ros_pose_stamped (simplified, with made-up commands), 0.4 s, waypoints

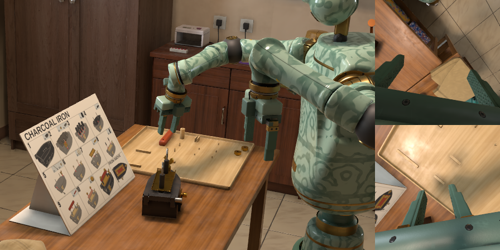R 540 -213 932, 16 -19 -97, -82 -58 -2, 39. L 315 363 1117, 0 -1 -100, -30 96 -1, 110. Base. Camera 499 1714 1635, -1 -94 -33, -100 -1 6
right_pose: {position: {x: 0.5402, y: -0.2133, z: 0.9322}, orientation: {x: 0.881, y: -0.458, z: 0.113, w: 0.048}}
right_gripper: {position: 0.0387}
left_pose: {position: {x: 0.3147, y: 0.3630, z: 1.1170}, orientation: {x: 0.150, y: -0.989, z: 0.005, w: 0.003}}
left_gripper: {position: 0.1100}
base: {forward: 0.0000, left: 0.0000, turn_left: 0.000}

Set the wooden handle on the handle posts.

right_pose: {position: {x: 0.5405, y: -0.3588, z: 0.9003}, orientation: {x: 0.770, y: -0.635, z: 0.050, w: 0.033}}
left_pose: {position: {x: 0.3145, y: 0.3628, z: 1.1171}, orientation: {x: 0.150, y: -0.989, z: 0.004, w: 0.003}}
base: {forward: 0.0001, left: 0.0000, turn_left: 0.000}
